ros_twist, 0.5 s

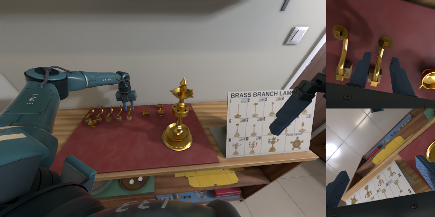R 320 -148 343, 0 0 -100, 0 100 0, 110. L 521 483 58, 0 0 -100, 51 -86 0, 32. Base. Head 26 37. Camera 108 38 488, 72 35 -60, 44 -90 0

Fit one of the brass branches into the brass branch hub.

right_twist: {linear: {x: 0.000, y: 0.000, z: 0.000}, angular: {x: 0.00, y: 0.00, z: 0.00}}
right_gripper: {position: 0.110}
left_twist: {linear: {x: 0.000, y: 0.000, z: -0.050}, angular: {x: 0.00, y: 0.00, z: 0.00}}
left_gripper: {position: 0.032}
cmd_vel: {linear: {x: 0.000, y: 0.000}, angular: {z: 0.000}}
head: {pan: 0.00, tilt: 0.00}
